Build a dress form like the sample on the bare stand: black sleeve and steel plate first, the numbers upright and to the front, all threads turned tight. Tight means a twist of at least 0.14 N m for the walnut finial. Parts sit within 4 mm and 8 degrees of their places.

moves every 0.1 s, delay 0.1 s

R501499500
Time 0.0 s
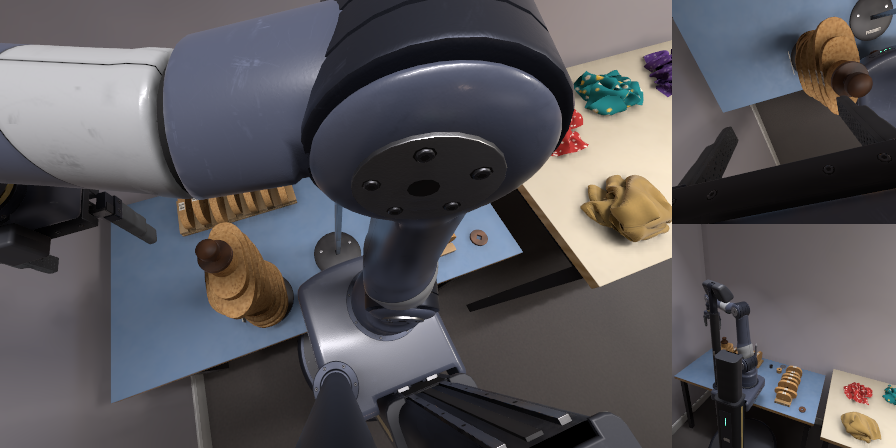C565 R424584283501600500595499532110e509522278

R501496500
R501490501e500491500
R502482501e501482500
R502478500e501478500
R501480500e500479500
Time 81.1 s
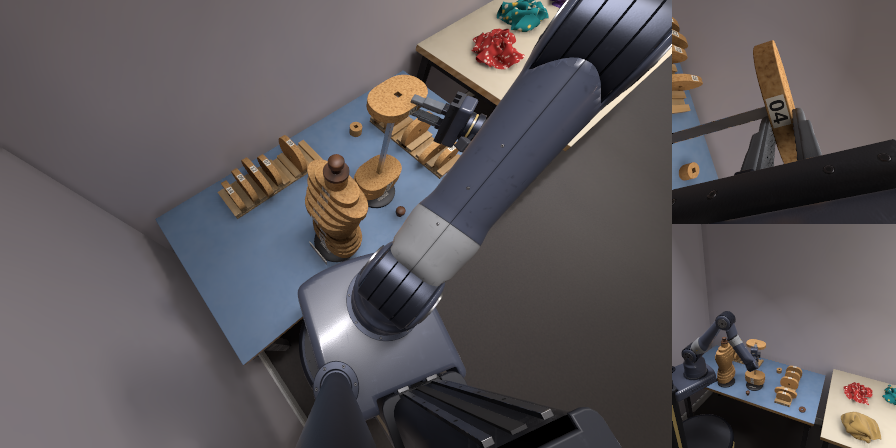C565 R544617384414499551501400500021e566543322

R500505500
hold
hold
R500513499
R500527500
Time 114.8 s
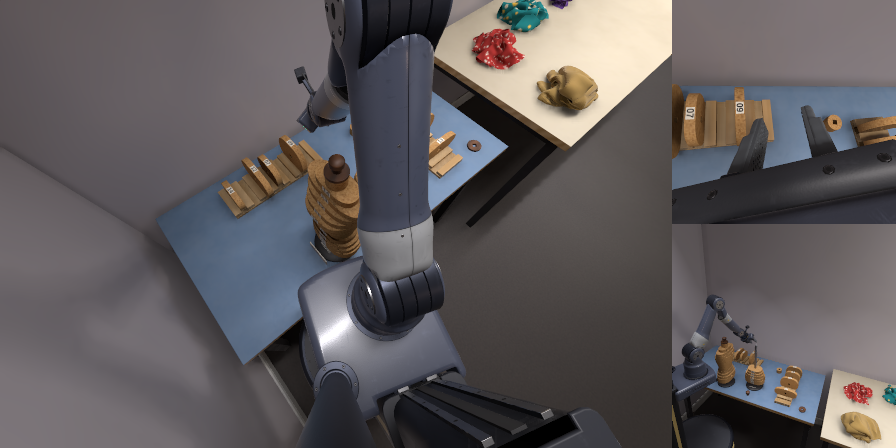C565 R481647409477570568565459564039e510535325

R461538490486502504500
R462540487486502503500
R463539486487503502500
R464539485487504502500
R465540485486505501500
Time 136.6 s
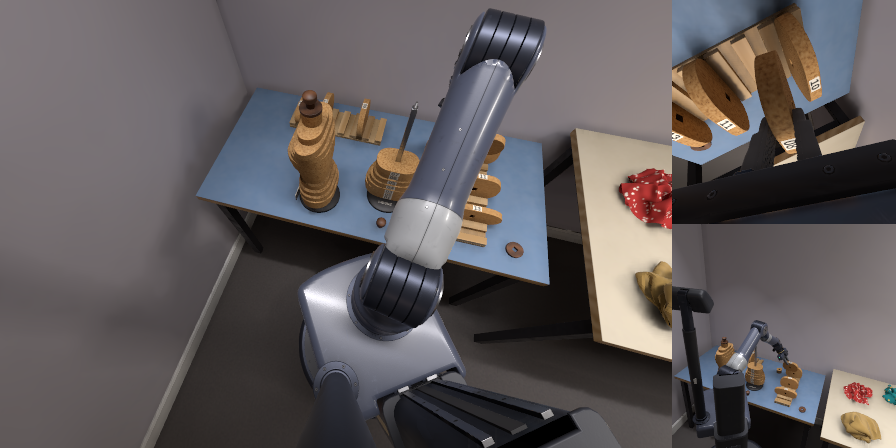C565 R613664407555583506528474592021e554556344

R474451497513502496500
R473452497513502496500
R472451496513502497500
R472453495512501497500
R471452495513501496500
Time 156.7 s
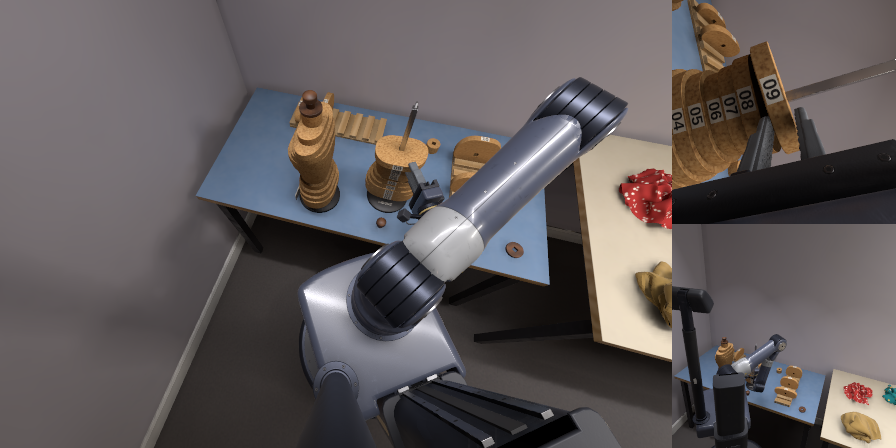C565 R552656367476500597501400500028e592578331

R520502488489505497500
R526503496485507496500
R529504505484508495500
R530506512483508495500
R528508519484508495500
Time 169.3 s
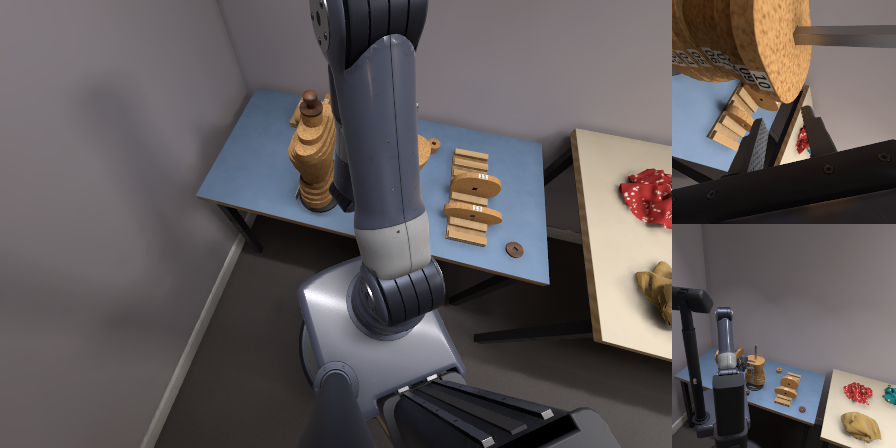C565 R551647359572546553514416553039e510536326

R541502505483501505500
R541505508483500505500
R540509511484500505500
R538510511485499504500
R538513512486499504500
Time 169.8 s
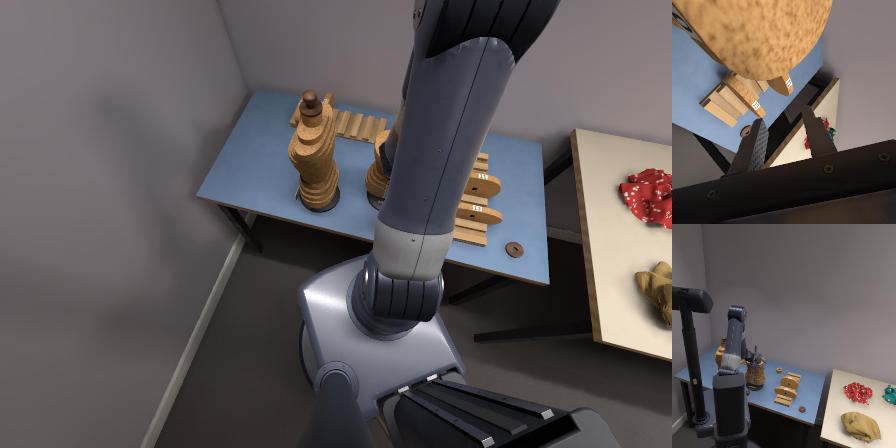C565 R573650363567566534522438576039e531530318

R536514513487499504500
R535517515487499504500
R532520516488498504500
R530524518488498504500
R528528521487499504500
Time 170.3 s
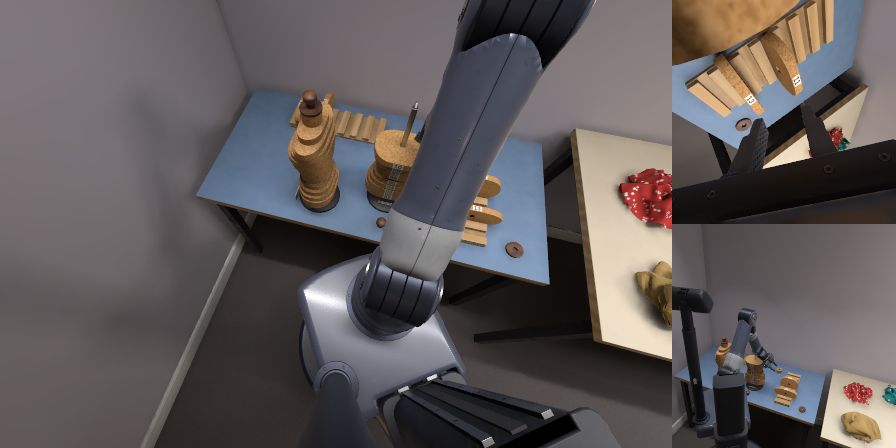C565 R593659370561578517525461589039e544536326

R526531523487499504500
R524533524487498504500
R522534521486498505500
R519533517486499505500
R515527511489499505500
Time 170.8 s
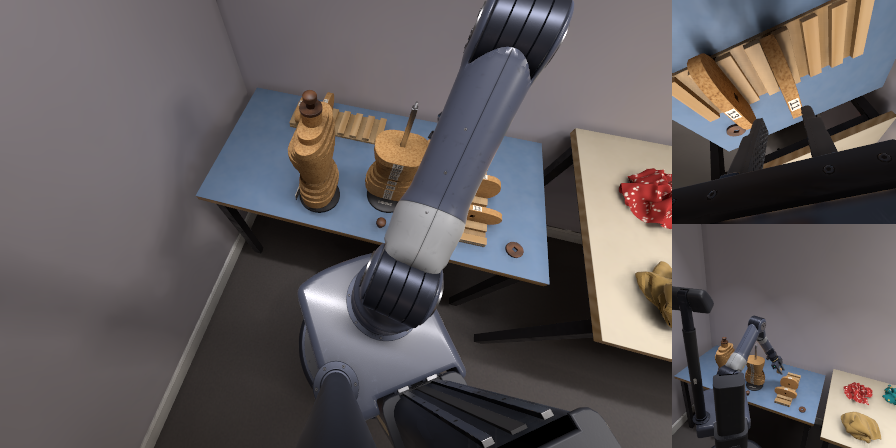C565 R607676382553585498525486596039e556555342

R510519504492499504500
R505509500
hold
hold
R500499500500500500500
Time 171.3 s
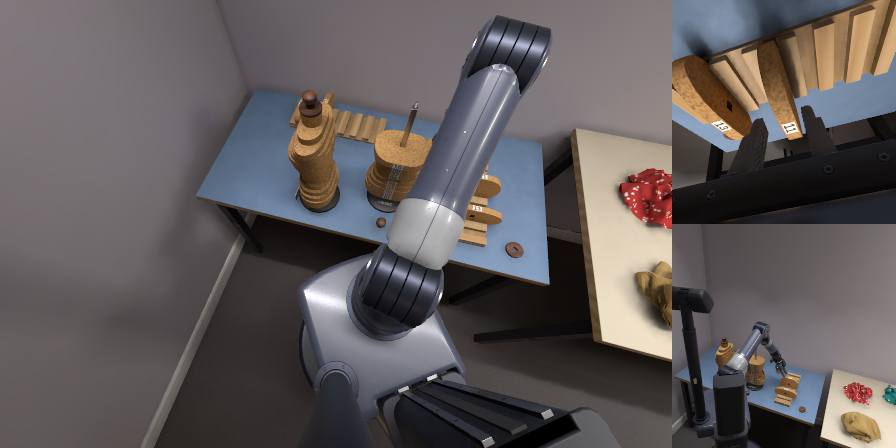C565 R612685385548587487525500597039e560565348

hold
hold
R499499499
hold
R499499499
R498498499
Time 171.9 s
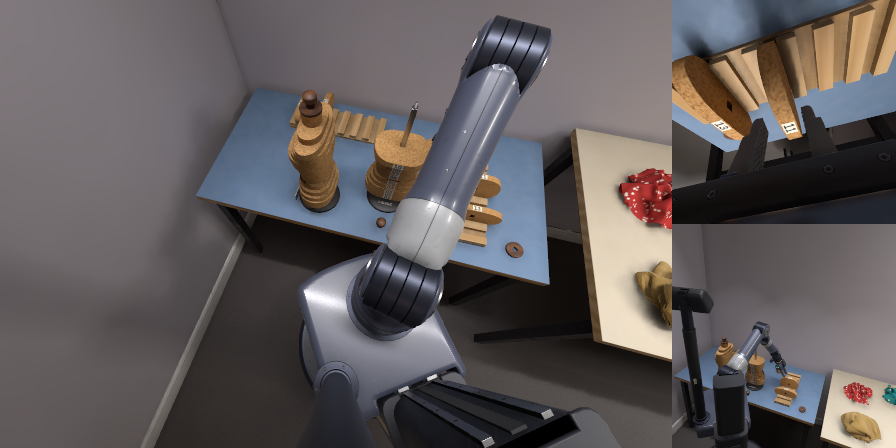C565 R612685385548587487525500597039e560565348

hold
hold
R500500499
hold
R502503498
R507512497
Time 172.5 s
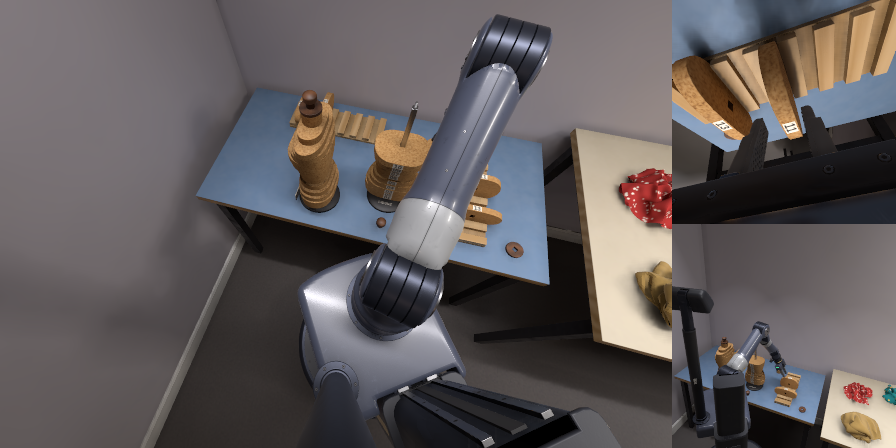C565 R611685385548587487525500597039e560565348

R510517497
R510516497
R507511497
R503505498
hold
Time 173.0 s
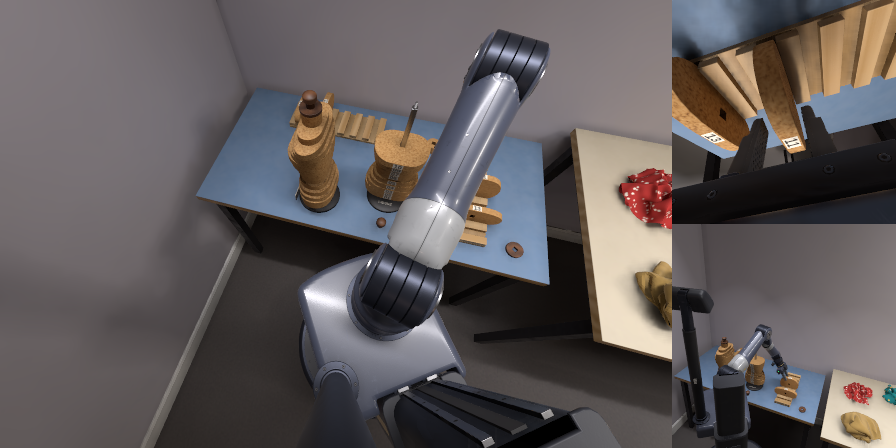C565 R616692383548587487525500597039e564571349

hold
R499499500500500500461
hold
R500500499
hold
hold
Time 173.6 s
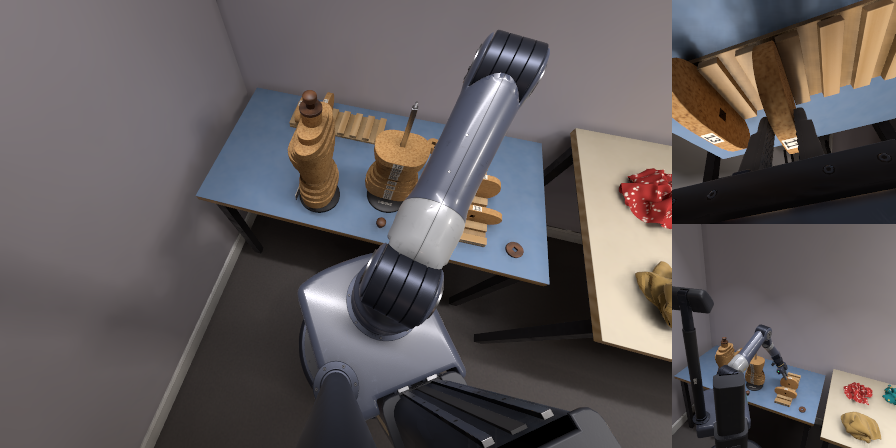C565 R616692383548587487525500597022e564571349

hold
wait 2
R500489499
R499477499501500500500
R496468500506501498500
R492463500511501496500
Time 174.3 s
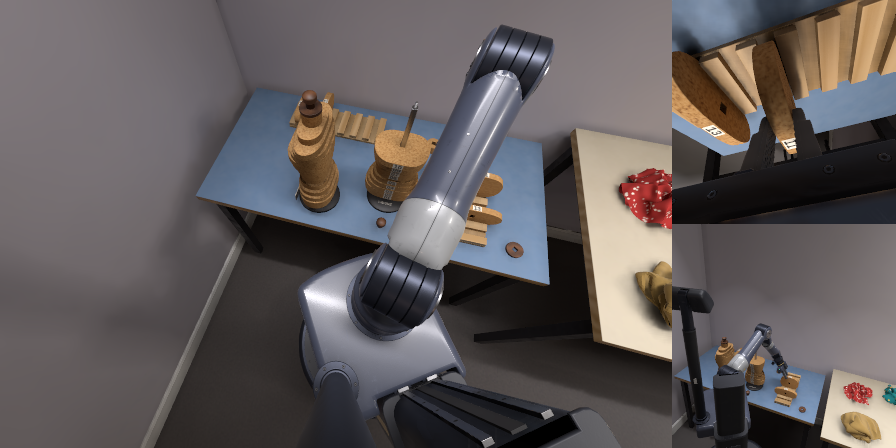C565 R615688383548587488525500597021e563567348

R485458500514502495500
R480454499515502495500
R477452498515502495500
R475452497515502495500
R474453497515502495500
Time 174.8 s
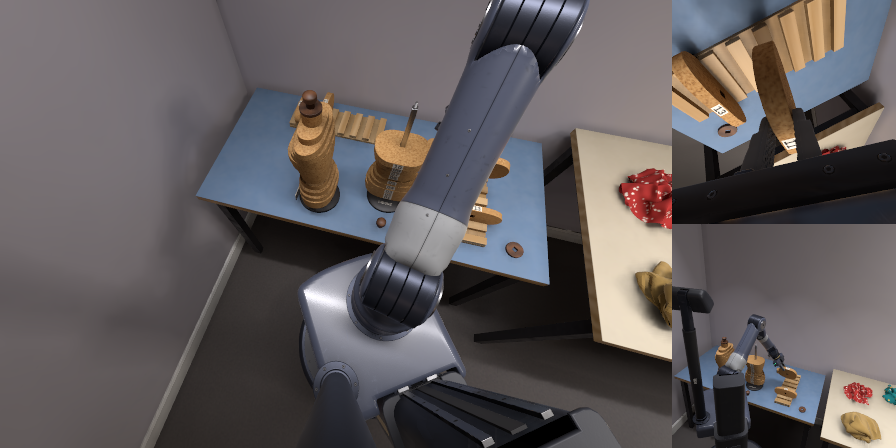C565 R607665383556583508527473593021e553547335

R472453497515501496500
R472454497515501496500
R471454497515502495500
R471454497516502495500
R470455497516501495500
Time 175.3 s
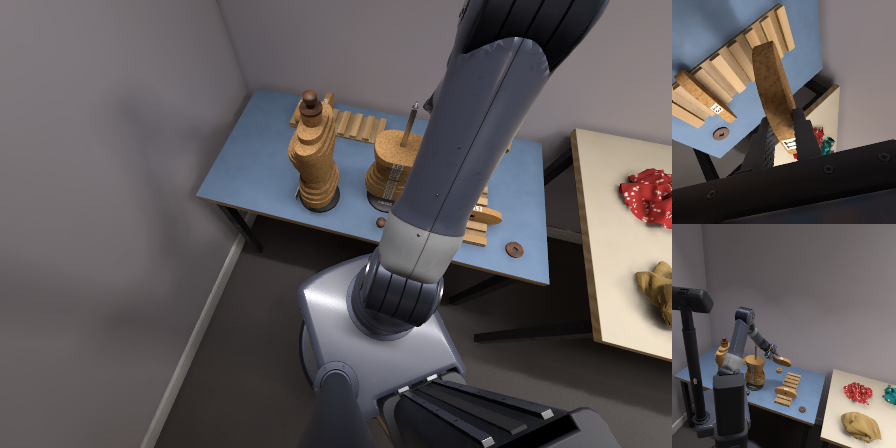C565 R592640382563572528525446580021e539530317

R470457496516501495500
R470457496517501495500
R470459497517500495500
R469461497517500495500
R469466496517500494500
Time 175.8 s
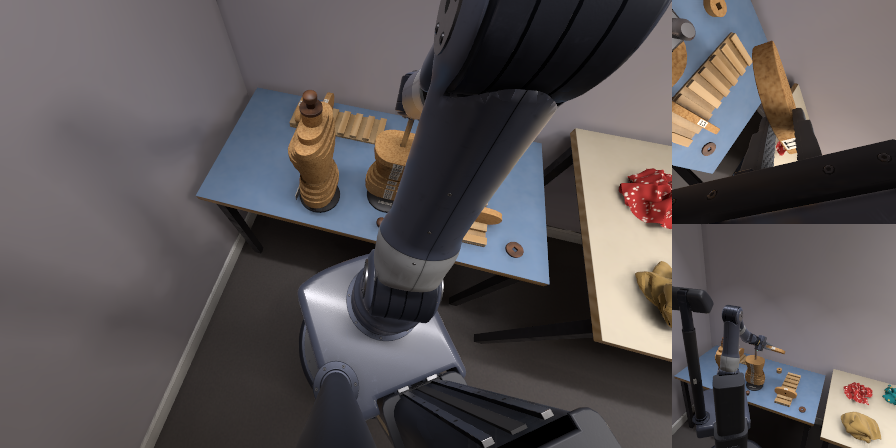C565 R576616381570554548520422559021e528522296

R467469495518499494500
R465478495518499495500
R462486494517498495500
R460495493517498494500
R461504492517498495500
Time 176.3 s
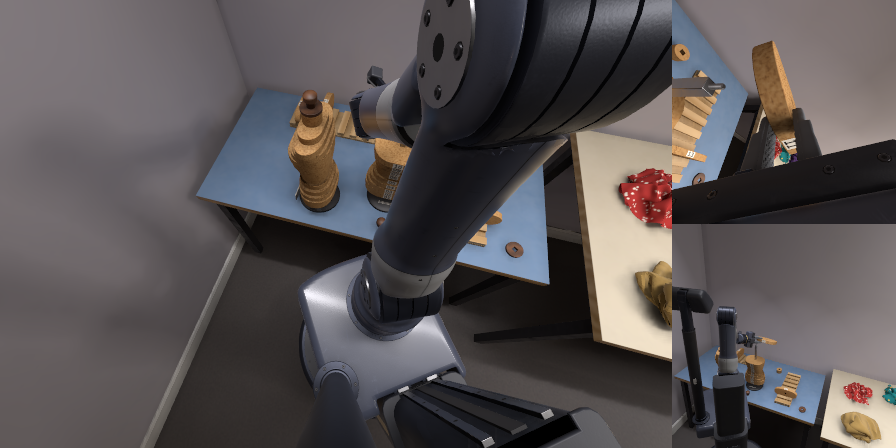C565 R556602378573528562510405530021e524521288

R465512493516498495500
R471516494515497495500
R482517496511497496500
R492515498508499497500
R498509499
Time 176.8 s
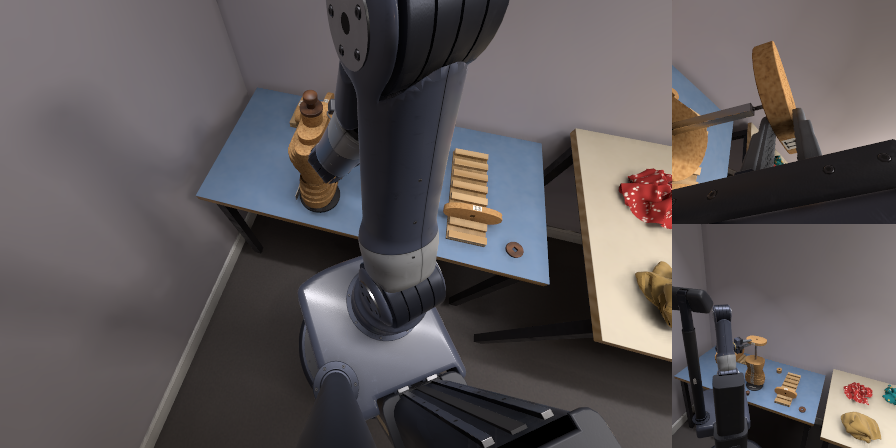C565 R539607375571503570501400503021e511526306

R500503500501500499500
hold
hold
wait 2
R501500500
R502501500
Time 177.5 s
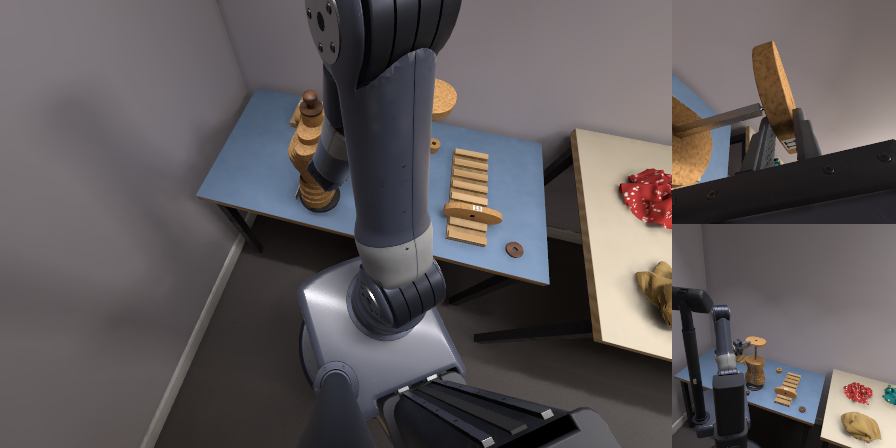C565 R538609374571499571499400499021e508529312

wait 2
R501499500
hold
R501503500
R500510499
R500515499
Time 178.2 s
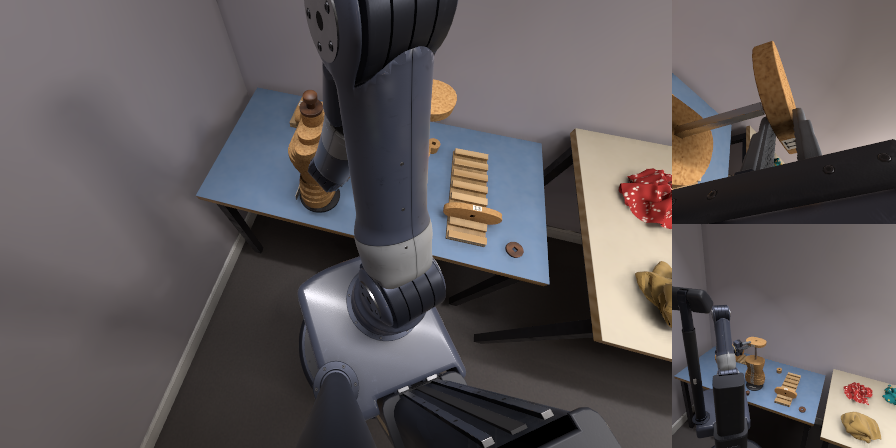C565 R539611375571499571499400499021e508529313

R500514500500500501500
R501511500
R501509500
R501508499
hold
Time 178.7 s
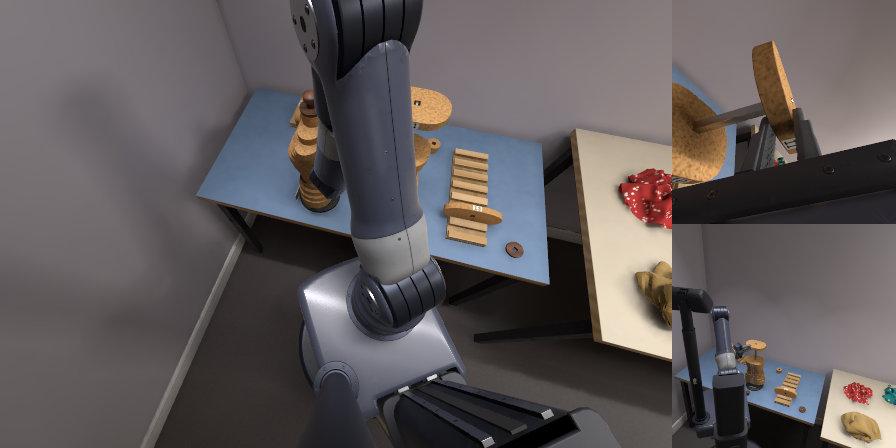C565 R539618375571500571500400500021e504534320

hold
hold
hold
R501512500
R501525500
R501537499
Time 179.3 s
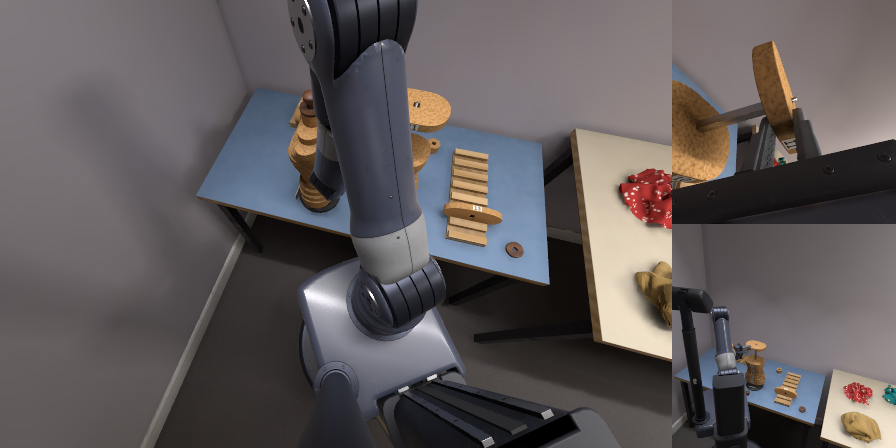C565 R539620375571500571500400499021e502536323

R501541499
R501538499
R501532499
R501523499
R501517499500500500510
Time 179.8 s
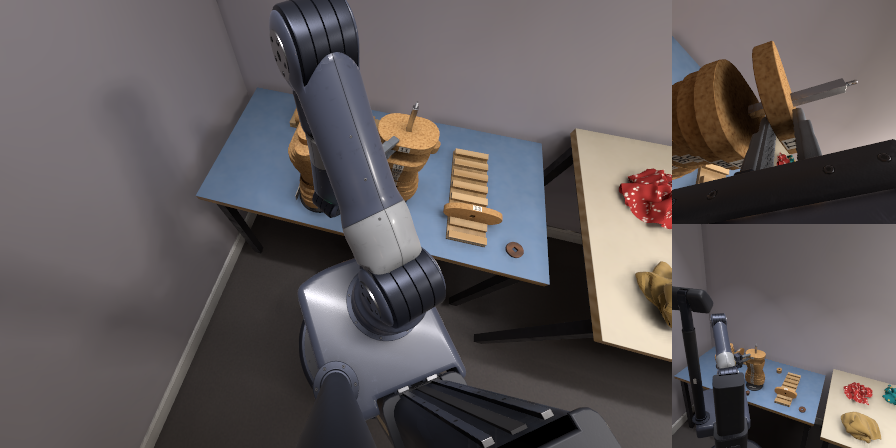C565 R539640374571500571500400499021e492556341

R501510499500500500505
hold
hold
hold
hold
R493499492
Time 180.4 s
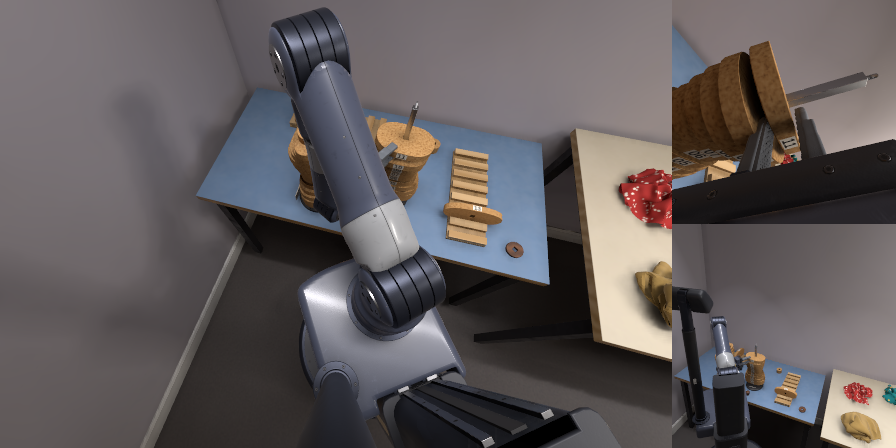C565 R539645374571500571500400499026e491562345

R486499484
R481498478500500503500
R482495479501501507513
R487486484502502513500
R491478490502503516500
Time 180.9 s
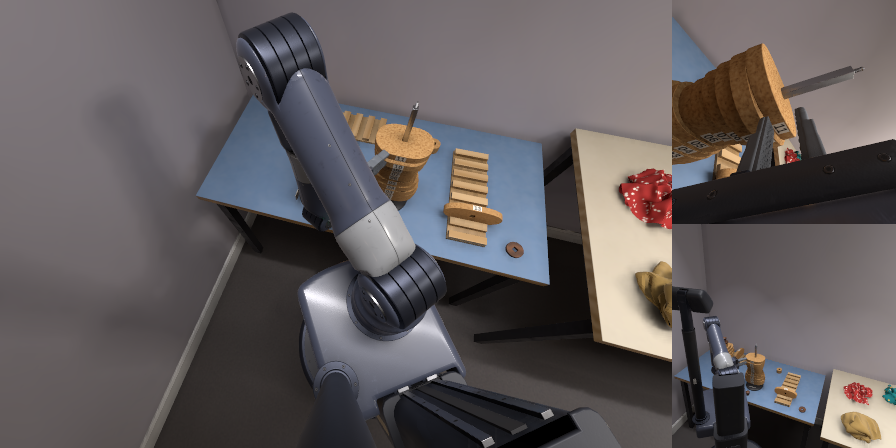C565 R532644367571503571505400499028e481559337

R494471497502503518500
R496468504503504518500
R497467510503504518500
R495466515503504518500
R495465517504504518500
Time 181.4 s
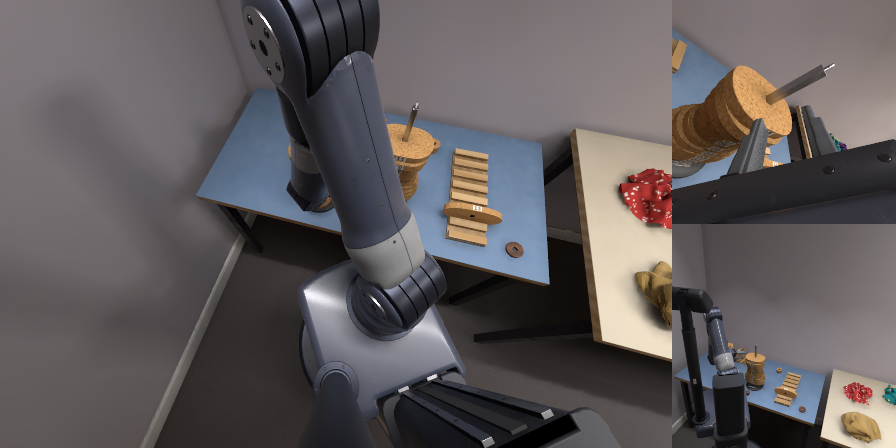C565 R528629367571522567536407493039e497533313

R495465518504504518500
R495465519504504517500
R495465519504504517500
R495463520504503518500
R495463520504503518500
